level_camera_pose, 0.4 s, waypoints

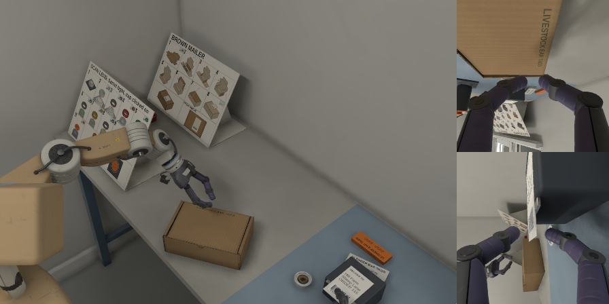R 277 1109 718, -4 13 99, 1 99 -12, 30, tips 0 -24 146, 0 23 146. L -57 1046 1015, 62 77 -16, 25 0 97, 13, tips 0 15 146, 0 -14 146. Base. Camera 1983, 0 65 76, 100 0 0
R569777429496513599501599488030t500500500i500500500 L486762504562577484525500597013t500500500i500500500 B500500500

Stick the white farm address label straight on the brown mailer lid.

R569777431496513599501599487028t500502500i500498500
